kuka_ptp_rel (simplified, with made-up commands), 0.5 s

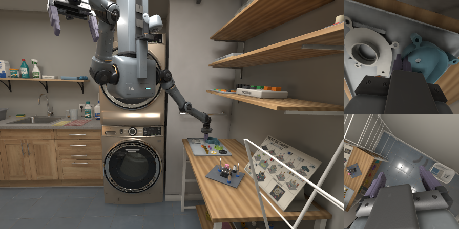R joints 152 -1 114 79 75 40 -165, 508 -500 1645, 43 0 -90, 0 -100 0, 94. L joints 9 35 85 34 18 -69 40, 97 789 920, -1 -1 -100, 60 80 -1, 6. Torso joints 778. Base. Camera 1111 -682 1515, -71 68 -19, 69 72 3

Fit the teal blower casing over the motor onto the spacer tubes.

L: PTP_REL {A1 -0.18, A2 -2.72, A3 -1.39, A4 7.28, A5 2.36, A6 -4.68, A7 -1.44}
L: GRIP(0.0)
